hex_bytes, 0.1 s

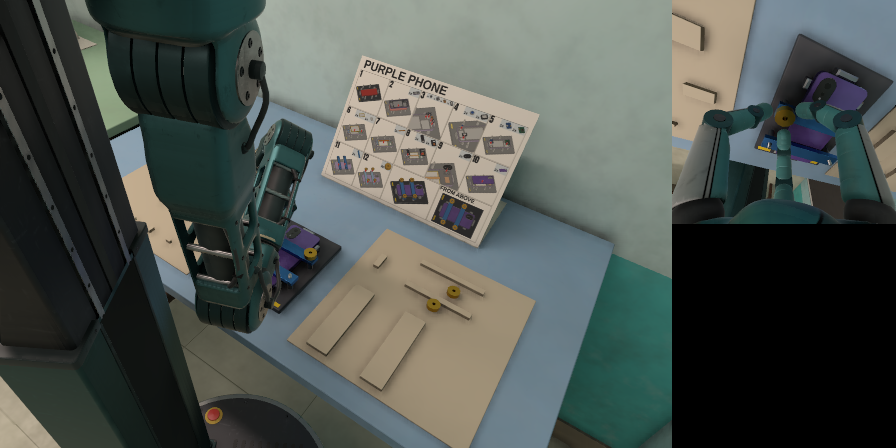R -106 661 694, 0 100 0, 74 0 -67, 33, tips 0 -24 152, 22 13 152, -22 13 152. Base. Camera 719, 4 68 73, 100 -6 0

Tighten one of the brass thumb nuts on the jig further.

7FC7FF81081B80679BC6C800800800800800800800800800800800800
